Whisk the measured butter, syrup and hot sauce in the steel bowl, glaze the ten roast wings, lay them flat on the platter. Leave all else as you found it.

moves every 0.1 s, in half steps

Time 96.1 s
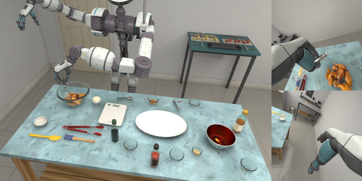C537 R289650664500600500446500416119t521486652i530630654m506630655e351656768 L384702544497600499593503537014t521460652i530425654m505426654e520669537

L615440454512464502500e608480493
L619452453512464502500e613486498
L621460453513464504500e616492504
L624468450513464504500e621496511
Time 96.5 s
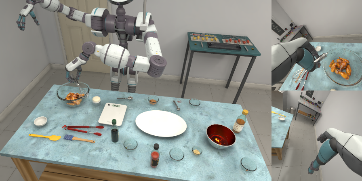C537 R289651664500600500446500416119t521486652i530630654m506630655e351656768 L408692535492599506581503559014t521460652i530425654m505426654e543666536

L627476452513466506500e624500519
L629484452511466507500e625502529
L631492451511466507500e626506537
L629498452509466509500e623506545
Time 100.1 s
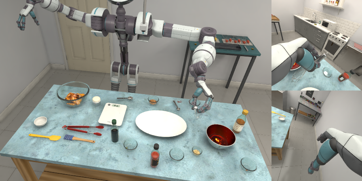C537 R290650664500600500446500416119t521486652i530630654m506630655e351656768 L603690463455569443422501563014t521460652i530425654m505426654e646645618

L623506456489464506500
L621506455489464506500
L621508455489464508500
L621508455489464506500
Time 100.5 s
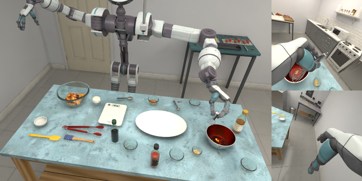C537 R289650664500600500446500416119t521486652i530630654m506630655e351656768 L628691453467562429410501543014t521460652i530425654m505426654e645648616

L608520461489468506500m501514493e490520473
L582542468490476503500
L554564478494482503500
L525578488
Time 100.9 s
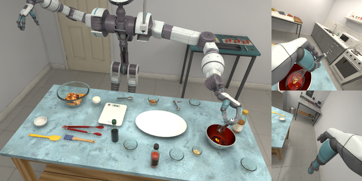C537 R290650664500600500446500416119t521486652i530630654m506630655e351656768 L644700448476558422404500529014t521460652i530425654m505427654e643652611

L504580497
L496568501t504470489i499520492m502513494
L496554501t503476492i499516494m502510495
L498548502t502478492i500515494m501510495
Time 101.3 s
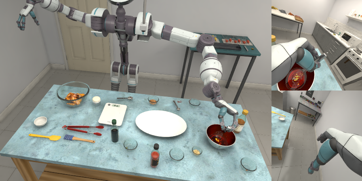C537 R290650664500600500446500416119t521486652i530630654m506630655e351656768 L644713447477558422404500528014t522460653i529425654m507427654e642656608

L500536500
L500518500t503474490i500518493m500511495
Lt503470489i500520493m501512495
Lt504467487i500522491m501513494
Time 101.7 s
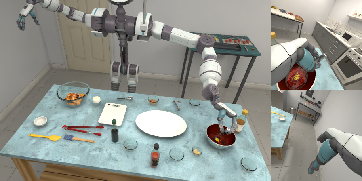C537 R290650664500600500446500416119t521486652i530630654m506630655e351656768 L644717447477558422404500528014t522460652i530426654m507427654e641658608

hold
hold
hold
hold
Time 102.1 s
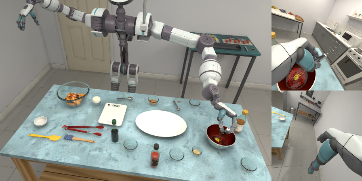C537 R290650664500600500446500416119t521486652i530630654m506630655e351656768 L644716447477558422404500528014t522460653i530426654m507427654e641658608

hold
L500500500
hold
hold
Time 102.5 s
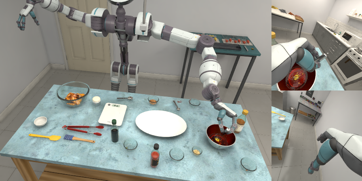C537 R290650664500600500446500416119t521486652i530630654m506630655e351656768 L644717447477558422404500528014t522460653i530426654m507427654e641658607

hold
hold
hold
hold
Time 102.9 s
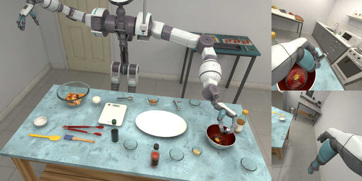C537 R290650664500600500446500416119t521486652i530630654m506630655e351656768 L644717447477558422404500528014t522460653i530426654m507427654e641658607

hold
hold
hold
hold
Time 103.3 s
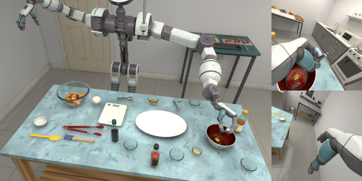C537 R290650664500600500446500416119t521486652i530630654m506630655e351656768 L644717447477558422404500528014t522460653i530426654m507427654e641658607

hold
hold
hold
Lt505466486
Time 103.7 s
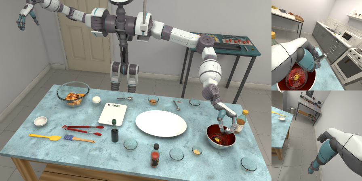C537 R290650664500600500446500416119t521486652i530630654m506630655e351656768 L644717447477558422404500528014t522460653i530426654m507427654e641658607

hold
hold
hold
hold
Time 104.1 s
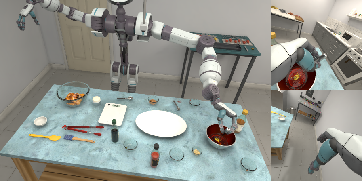C537 R290650664500600500446500416119t521486652i530630654m506630655e351656768 L644717447477558422404500528014t522460652i530426654m507427654e641658607

hold
hold
hold
hold
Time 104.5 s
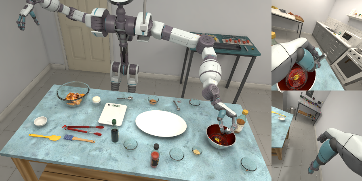C537 R290650664500600500446500416119t521486652i530630654m506630655e351656768 L644717447477558422404500528014t522460652i530426654m507427654e641658607

hold
hold
hold
hold
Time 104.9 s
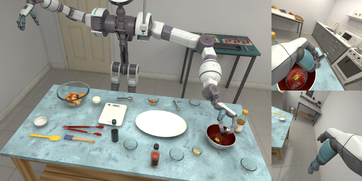C537 R290650664500600500446500416119t521486652i530630654m506630655e351656768 L644717447477558422404500528014t522460652i530426654m507427654e641658607

hold
hold
hold
hold
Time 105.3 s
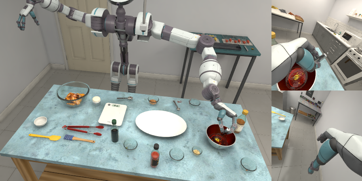C537 R290650664500600500446500416119t521486652i530630654m506630655e351656768 L644717447477558422404500528014t522460652i530426654m507427654e641658607

hold
hold
hold
hold
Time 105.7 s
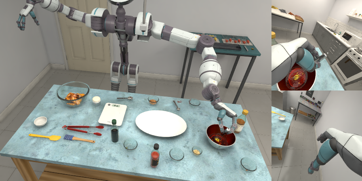C537 R290650664500600500446500416119t521486652i530630654m506630655e351656768 L644717447477558422404500528014t522460652i530426654m507427654e641658607

Lt506467487
L497500494
L488498469
L483496454
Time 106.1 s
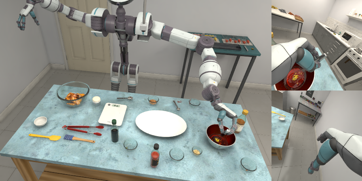C537 R290650664500600500446500416119t521486652i530630654m506630655e351656768 L643716444477557422404500528014t523460653i530426654m507427654e641659606

L507500481
L532502528
L528498567
L500488569
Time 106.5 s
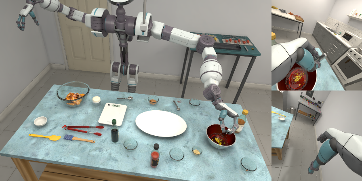C537 R290650663500600500446500416119t521486652i530630654m506630655e351656768 L646717449477558421404500528014t523460653i530426654m507427654e642658608

L471468524
L463462469
L486494429
L519534435e472538447
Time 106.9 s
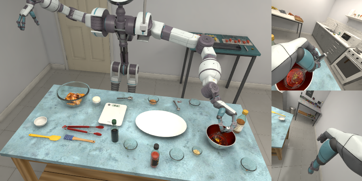C537 R289651664500600500446500416119t521486652i530630654m506630655e351656768 L642713444477558422404500528014t523460653i530426654m507427654e641658607

L535538487
L528512544
L496498575
L466486561
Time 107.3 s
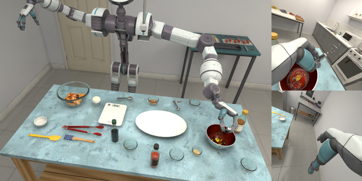C537 R290650664500600500446500416119t521486652i530630654m506630655e351656768 L645716451477557421404500528014t523460653i530426654m507427654e642657609

L460470504
L483466452
L521498432
L548532455
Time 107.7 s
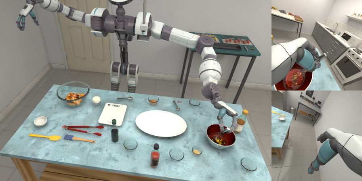C537 R289651663500600500446500416119t521486652i530630654m506630655e351656768 L643713444477558422404500528014t523460653i530426654m507427654e641658606

L538534509
L503512552
L460496560
L440488533
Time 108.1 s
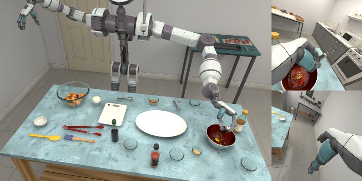C537 R290650665500600500446500416119t521486652i530630654m506630655e351656768 L642716451477557421404500528014t523460653i530426654m507427654e643657610

L461474483
L507468449
L554498454
L565530487
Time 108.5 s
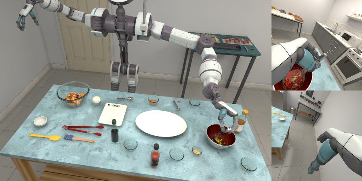C537 R289651663500600500446500416119t521486652i530630654m506630655e351656768 L645714444477558422404500528014t523460653i530426654m507427654e641659606

L530534530
L476512546
L435496529
L433492497e494502489
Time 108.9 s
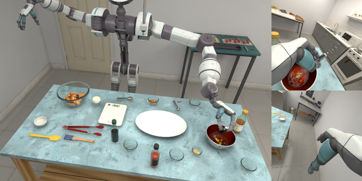C537 R290650665500600500446500416119t521486652i530630654m506630655e351656768 L640716450477557421404500528014t523460653i530426654m507427654e642657610

L475476467e491504477
L529466460
L567498491
L564524523
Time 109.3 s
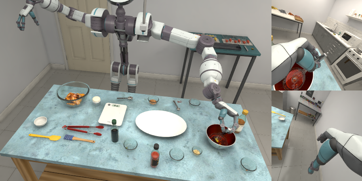C537 R289650663500600500446500416119t521486652i530630654m506630655e351656768 L646713446477558422404500528014t523460653i530426654m507427654e641658607

L516530540
L457514526
L428500490
L442494462
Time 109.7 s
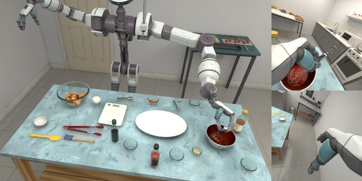C537 R289650665500600500446500416119t521486652i530630654m506630655e351656768 L639716448477557421404500528014t523460653i530426654m507427654e642657609

L494476460
L546462483
L564488527
L544526554
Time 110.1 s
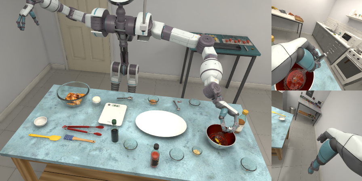C537 R290650664500600500446500416119t521486652i530630654m506630655e351656768 L646713448477558422404500528014t523460653i530426654m507427654e642657607

L493534539
L451514499
L443502453
L469496438
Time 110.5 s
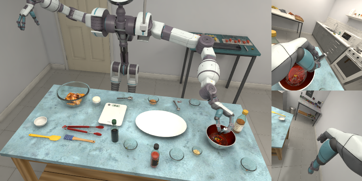C537 R289651664500600500446500416119t521486652i530630654m506630655e351656768 L639716446477558422404500528014t523460653i530426654m507427654e641659608

L513474464
L547454504
L545458520
hold
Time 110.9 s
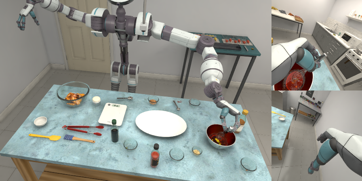C537 R290650664500600500446500416119t521486652i530630654m506630655e351656768 L645710445477558422404500528014t523460653i530426654m507427654e641658607

hold
hold
hold
hold
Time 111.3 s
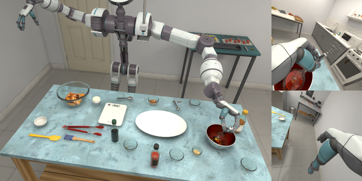C537 R289651663500600500446500416119t521486652i530630654m506630655e351656768 L645710444477558422404500528014t523460653i530426654m507427654e641658607

L503496504
L503496506
L503498504
hold
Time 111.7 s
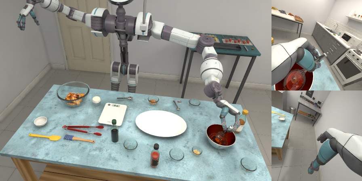C537 R290650664500600500446500416119t521486652i530630654m506630655e351656768 L645710445477558422404500528014t523460653i530426654m507427654e641658607

hold
hold
L501502506
L501520536
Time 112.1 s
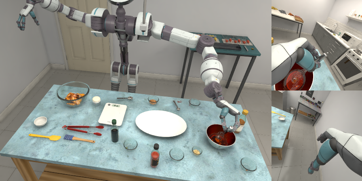C537 R290650664500600500446500416119t521486652i530630654m506630655e351656768 L645710446477558422404500528014t523460653i530426654m507427654e641658607

L496540559t504466486i499521491m500513493
L476538532
L459518480
L469504436e475536449
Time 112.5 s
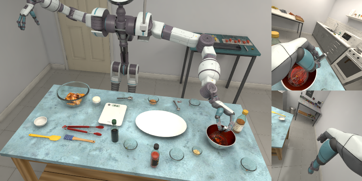C537 R290650665500600500446500416119t521486652i530630654m506630655e351656768 L640716449477557421404500528014t523460653i531426654m507427654e642657610

L498496430e472530447
L528472470
L536458527
L516484570
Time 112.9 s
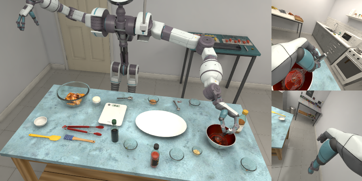C537 R289650663500600500446500416119t521486652i530630654m506630655e351656768 L645712446477558422404500528014t523460653i531426654m507427654e641658606

L484520571
L466536519
L474522455
L502508425
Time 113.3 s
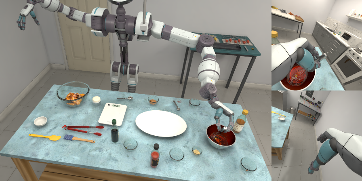C537 R289651664500600500446500416119t521486652i530630654m506630655e351656769 L640716447477558422404500528014t523460653i531426654m507427654e642658608

L532496439
L540472494
L523454545
L483480567
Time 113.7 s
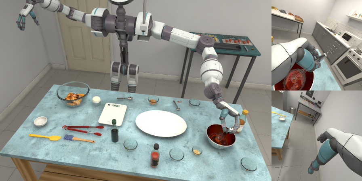C537 R290650664500600500446500416119t521486652i530630654m506630655e351656768 L646711447477558421404500528014t523460653i531426654m507427654e641658607

L450522549
L457542496
L494524446
L540508440e480524460
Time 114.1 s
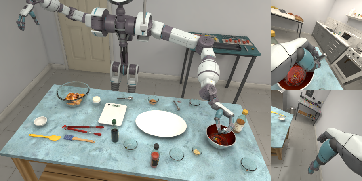C537 R289651664500600500446500416119t521486652i530630654m506630655e351656768 L640716445477558422404500528014t523460653i531426654m507427654e641659607

L560496467e491504479
L541468516
L497454551
L452480545
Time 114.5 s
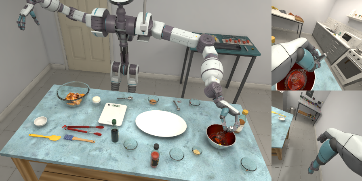C537 R290650664500600500446500416119t521486652i530630654m506630655e351656768 L645711448477557421404500528014t523460653i531426654m507427654e642656608

L433526515
L464544475
L520526453
L562504469
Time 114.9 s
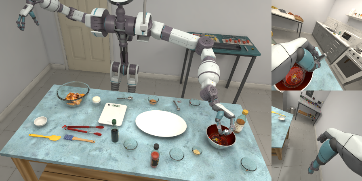C537 R289651663500600500446500416119t521486652i530630654m506630655e351656768 L642717443477558422404500528014t523460653i531426654m507427654e640660605

L567492505
L529468536
L476456542
L435486513
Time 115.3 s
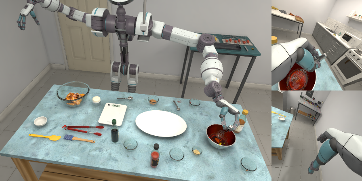C537 R290650665500600500446500416119t521486652i530630654m506630655e351656768 L645711449477557421404500528014t523460653i531426654m507427654e642656609

L432528477
L478542461
L538524468
L570502506
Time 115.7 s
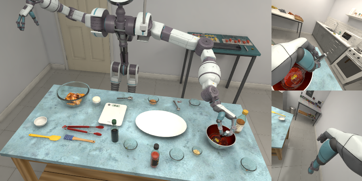C537 R289650663500600500446500416119t521486652i530630654m506630655e351656768 L643717443477558422404500528014t523460653i531426654m507427654e640661605

L558490540
L510466545
L459456522
L436488477e489508479
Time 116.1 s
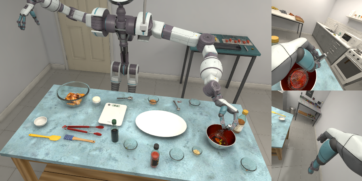C537 R290650665500600500446500416119t521486652i530630654m506630655e351656768 L644711450477557421404500528014t523460653i531426654m507427654e643656610

L452530446e475536451
L500540456
L546528496
L560494542
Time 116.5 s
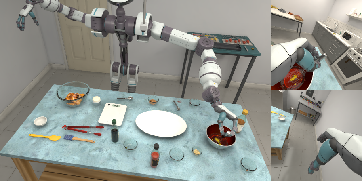C537 R290650663500600500446500416119t521486652i530630654m506630655e351656768 L645717443477558422404500528014t523460653i531426654m507427653e640660604

L535484566
L488470542
L454456500
L453470480
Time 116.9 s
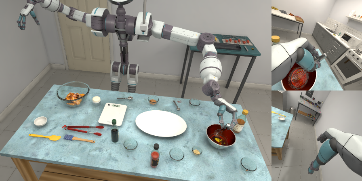C537 R289650665500600500446500416119t521486652i530630654m506630655e351656768 L642710450477557421404500528014t523460653i531426654m507427653e643655611

hold
hold
hold
hold
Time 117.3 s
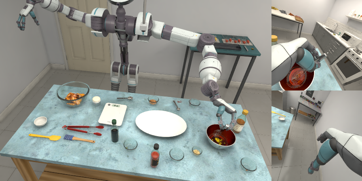C537 R290650664500600500446500416119t521486652i530630654m506630655e351656768 L642710449477558422404500528014t523460653i531426654m507427653e643655610

hold
hold
L495502497
L495502497
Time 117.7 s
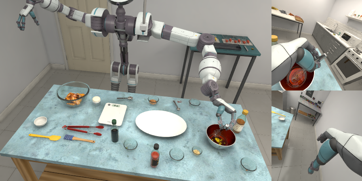C537 R289651664500600500446500416119t521486652i530630654m506630655e351656768 L641710449477558422404500528014t523460653i531426654m507427653e643655610

hold
L500498502
hold
hold
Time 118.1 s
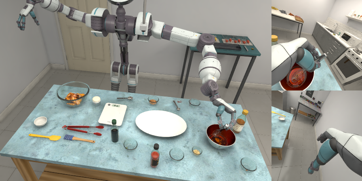C537 R290650664500600500446500416119t521486652i530630654m506630655e351656768 L641710449477558422404500528014t523460653i531426654m507427653e643655610

L499524466
L504544441
L519544465
L541520517
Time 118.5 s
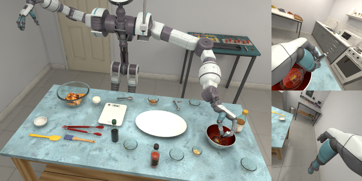C537 R289651663500600500446500416119t521486652i530630654m506630655e351656768 L643717442477558422404500528014t523460653i531426654m507427653e639662603

L531498562
L500488573
L470470532
L462462475
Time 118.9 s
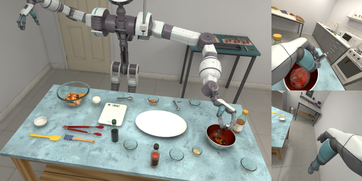C537 R290650665500600499446500416119t521486652i530630654m506630655e351656768 L643712452477557421404500528014t523460653i531426654m507427653e643655612

L484492430
L516532427e470542446
L534540481e490514483
L528514541e516476530
